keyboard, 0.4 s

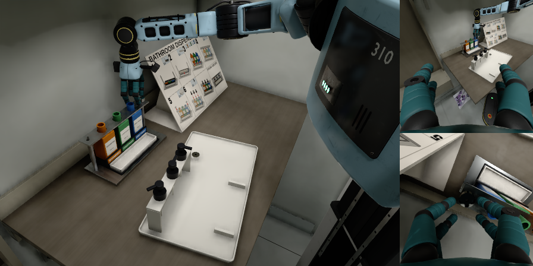R -197 495 798, 0 100 1, -3 1 -100, 35, tips 18 -26 131, 19 25 131, -19 26 131, -19 -25 131. L 44 269 52, -43 37 82, 90 8 44, 112, tips 19 66 131, 19 -66 131, -19 -66 131, -19 66 131. Base. Camera 1506, 3 63 78, 100 -5 0

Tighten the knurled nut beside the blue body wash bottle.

R> d1 s1 x28 thumb 0 11 0 index 0 -11 0 middle 0 -11 0 ring 0 11 0
